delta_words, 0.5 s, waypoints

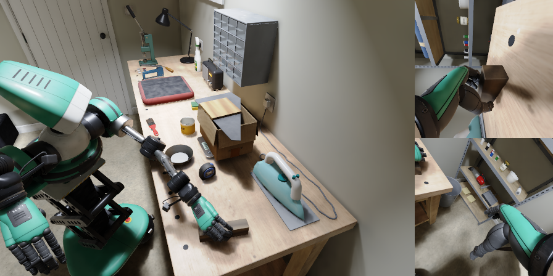R -382 544 281, 0 100 0, 71 0 -71, 96, tips 15 -12 123, 21 106 124, 4 106 125, -13 107 122, -28 104 102. L 51 720 421, 72 70 3, -18 14 97, 48, tips 15 -14 124, 21 -75 125, 4 -77 125, -12 -78 122, -28 -78 109. Camera 749, 0 61 79, 100 0 0

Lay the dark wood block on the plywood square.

R right 0 tipaway 0 L right 0 cw 1 close 16t500491500i500508500m500510500r500510500l500510500
